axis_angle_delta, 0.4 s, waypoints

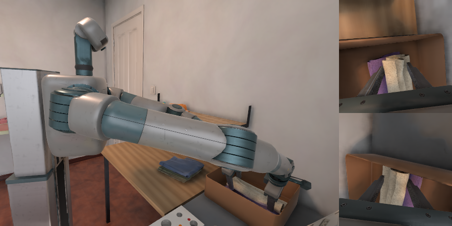R 858 -234 60, 39 30 -87, -79 -37 -48, 71. L 778 -66 59, 40 27 -87, 79 37 48, 70. Base. Camera 216 -742 564, 26 95 -19, 97 -25 4

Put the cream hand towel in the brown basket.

right position: -0.4 -0.2 3.4; rotation: 0.49 -0.87 -0.01 3.4; gripper: 6.7
left position: -0.4 -0.2 3.4; rotation: 0.36 -0.93 0.01 3.4; gripper: 6.6
base: 0.0 0.0 0.0
